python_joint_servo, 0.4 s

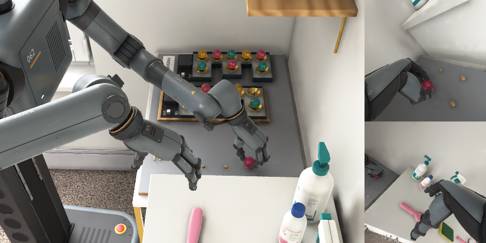R joints 71 111 -58 131 -93 61 -134, 450 -241 1161, -1 -1 -100, 100 1 -1, 96, tips 17 -13 122, 29 106 123, 6 107 125, -18 107 121. L joints 26 20 -38 83 20 -56 19, 626 74 832, -1 0 -100, -91 41 0, 24, tips 17 -28 123, 26 -69 124, 6 -68 124, -13 -41 62. Torso joints 730. Camera 586 -766 1850, -13 68 -72, 99 15 -3
right.servo_j([1.240, 1.931, -1.018, 2.282, -1.620, 1.066, -2.343])
right.gripper.move(0.096)
right.move_thumb(0.017, -0.013, 0.122)
right.move_index(0.029, 0.106, 0.123)
right.move_middle(0.006, 0.107, 0.125)
right.move_ring(-0.018, 0.107, 0.121)
left.servo_j([0.452, 0.343, -0.660, 1.447, 0.353, -0.976, 0.329])
left.gripper.move(0.024)
left.move_thumb(0.017, -0.028, 0.123)
left.move_index(0.026, -0.069, 0.124)
left.move_middle(0.006, -0.068, 0.124)
left.move_ring(-0.013, -0.041, 0.062)
torso.move(0.730)

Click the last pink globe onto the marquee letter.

right.servo_j([1.240, 1.930, -1.018, 2.283, -1.621, 1.067, -2.341])
right.move_index(0.029, 0.106, 0.124)
left.servo_j([0.445, 0.394, -0.602, 1.605, 0.319, -1.137, 0.447])
left.gripper.move(0.008)
left.move_thumb(0.019, -0.046, 0.116)
left.move_index(0.025, -0.057, 0.121)
left.move_middle(0.006, -0.058, 0.120)
left.move_ring(-0.013, -0.041, 0.059)
